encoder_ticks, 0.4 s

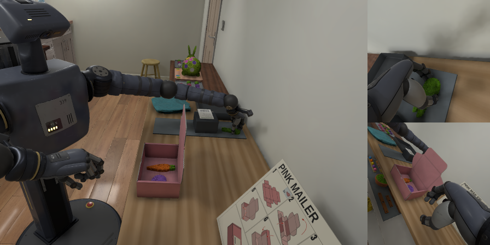R joints 116 74 -107 134 -64 35 161, 388 -121 984, 12 32 -94, 32 88 34, 34, tips 15 22 125, 24 71 126, 6 71 125, -10 40 66, -22 39 60. L joints 65 58 -59 47 40 -73 69, 582 687 801, 0 0 -100, -23 -97 0, 39, tips 15 -17 124, 24 -72 125, 7 -72 125, -10 -42 57, -22 -41 51. Torso joints 581. Base. Camera 794 -402 1428, -38 78 -50, 87 48 8
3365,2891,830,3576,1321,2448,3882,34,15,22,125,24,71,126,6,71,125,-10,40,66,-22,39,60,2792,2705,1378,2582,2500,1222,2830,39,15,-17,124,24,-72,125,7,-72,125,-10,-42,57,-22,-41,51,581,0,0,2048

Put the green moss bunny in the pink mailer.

3365,2893,830,3577,1321,2448,3881,34,15,23,125,24,72,126,6,72,126,-10,40,66,-22,39,60,2810,2714,1384,2599,2498,1195,2819,24,16,-29,123,23,-66,124,6,-66,123,-10,-42,56,-22,-41,51,581,0,0,2048
